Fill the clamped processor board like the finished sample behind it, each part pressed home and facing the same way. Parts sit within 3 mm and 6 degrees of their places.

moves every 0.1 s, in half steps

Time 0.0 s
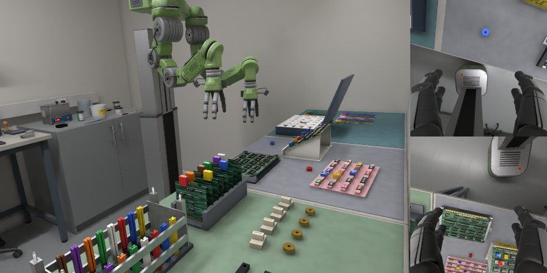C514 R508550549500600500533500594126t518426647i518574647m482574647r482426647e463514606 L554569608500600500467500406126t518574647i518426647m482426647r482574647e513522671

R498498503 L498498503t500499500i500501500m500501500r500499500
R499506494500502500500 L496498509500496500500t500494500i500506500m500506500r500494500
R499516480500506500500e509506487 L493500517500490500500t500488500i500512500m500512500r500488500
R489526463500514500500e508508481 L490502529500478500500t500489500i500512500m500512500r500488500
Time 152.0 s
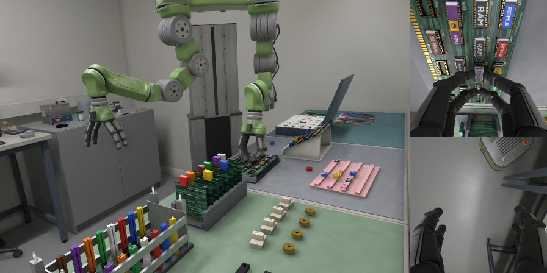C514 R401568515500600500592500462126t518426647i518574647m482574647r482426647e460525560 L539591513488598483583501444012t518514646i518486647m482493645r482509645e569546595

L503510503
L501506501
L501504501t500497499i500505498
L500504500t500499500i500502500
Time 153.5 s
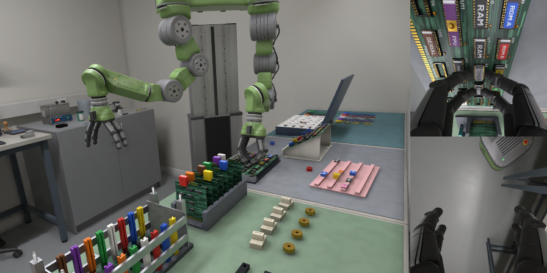C514 R401568515500600500592500462126t518426647i518574647m482574647r482426647e460525560 L539592512488598483583501444021t518519646i518482646m482489645r482513645e569546595

L501494501i500498501
L501486501t500499501i500501501m500498502r500502502
L501480501t500495500i500505500m500501502r500499502
L500482500t500494500i500506500
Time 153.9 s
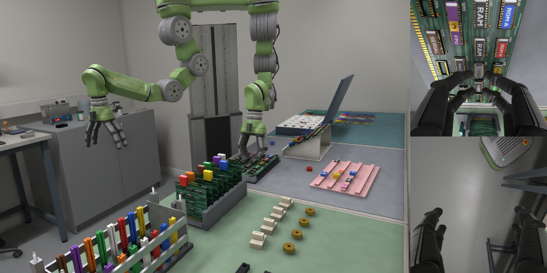C514 R401568515500600500592500462126t518426647i518574647m482574647r482426647e460525560 L539590512488598483583501444017t518517647i518483647m482488646r482514646e569546595

L500488500t500494500i500506500m500504501r500496501
L500494500499498499500t500494500i500506500m500505500r500495500
L500500500t500494500i500506500m500505500r500495500
L500504500t500494500i500506500m500506500r500494500
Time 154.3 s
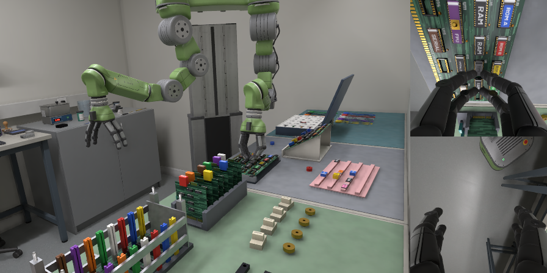C514 R401568515500600500592500462126t518426647i518574647m482574647r482426647e460525560 L539589512488598482583500445003t518509647i518490647m482493647r482509647e569546594

L500506500t500494500i500506500m500504500r500495500
L501508501t500497499i500505498m500504498r500496498
L501512501t500494497i500509496m500509496r500491496
L503514503t500495498i500507497m500508497r500492497
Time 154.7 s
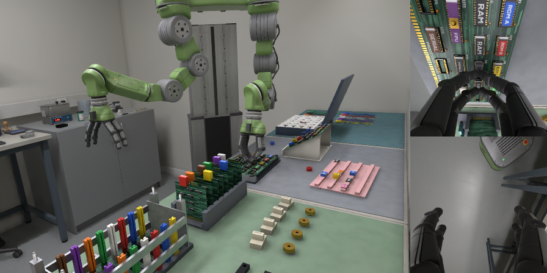C514 R401568515500600500592500462126t518426647i518574647m482574647r482426647e460525560 L539590512488598482583500445000t519506646i518494646m482495647r482507647e569546594

L503520506t500494498i500509497m500509497r500491497
L503526506i500508497
L503532506
L503534506m500509496
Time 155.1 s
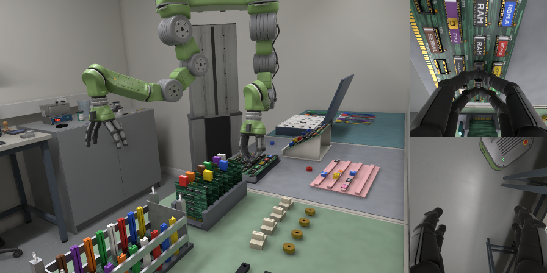C514 R401568516500600500592500462126t518426647i518574647m482574647r482426647e460525560 L539590512489598482583499445000t518506646i518493646m482495647r482507647e569546594

L501536507
hold
hold
L506532506
L506528506
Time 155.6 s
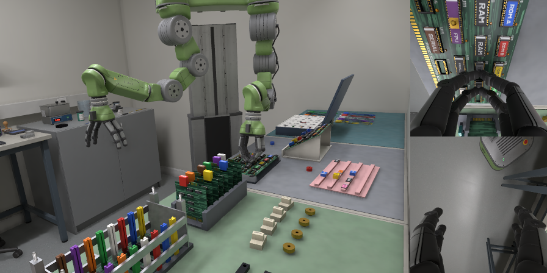C514 R401568516500600500592500462126t518426647i518574647m482574647r482426647e460525560 L539591512489598482583499445000t518507647i518495644m482495647r482507647e569546594

L506512506
L507492501i500507499
L523466477t500497498i500502500m500504497r500496497
L540446446499502501500t500506499i500493500m500494499r500505499
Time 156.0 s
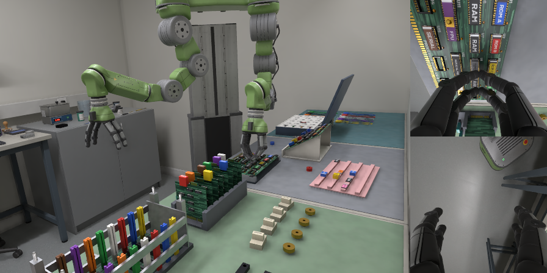C514 R401568515500600500592500462126t518426647i518574647m482574647r482426647e460525560 L542586508488598483583500445000t518507647i518494646m482494647r482507647e569546593

L556458418500502500500t500511499i500488500m500488499r500511499
L565484401t500510500i500488501m500488500r500511500
L571496392
L571498392500502497500
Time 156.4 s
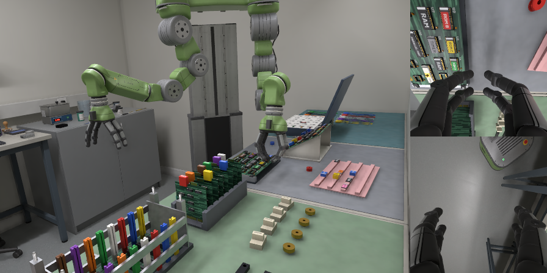C514 R401568515500600500592500462126t518426647i518574647m482574647r482426647e460525560 L553583491488598484583501444018t518517646i518483647m482483646r482517646e567544574

L573498395500502497500t500501500
L579500404500502497500
L593500418500502497500
L605498440500502497500
